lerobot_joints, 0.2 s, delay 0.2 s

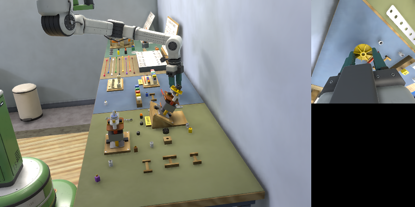R joints -59 77 100 77 -79 -77 23, 839 155 68, 1 0 -100, -68 -73 -1, 53. Torso joints 439. Base. Camera 606 -1280 608, 8 91 -40, 99 -11 -6
{"j1.pos": -59.2, "j2.pos": 76.8, "j3.pos": 99.6, "j4.pos": 76.9, "j5.pos": -78.8, "j6.pos": -77.5, "j7.pos": 22.8, "grip.pos": 56, "t1.pos": 439.2, "forward.pos": 0.0, "left.pos": 0.0, "turn_left.pos": 0.0}

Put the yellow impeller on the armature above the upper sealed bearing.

{"j1.pos": -60.8, "j2.pos": 80.7, "j3.pos": 98.7, "j4.pos": 94.3, "j5.pos": -79.7, "j6.pos": -82.0, "j7.pos": 4.7, "grip.pos": 51, "t1.pos": 438.8, "forward.pos": 0.0, "left.pos": 0.2, "turn_left.pos": 0.0}
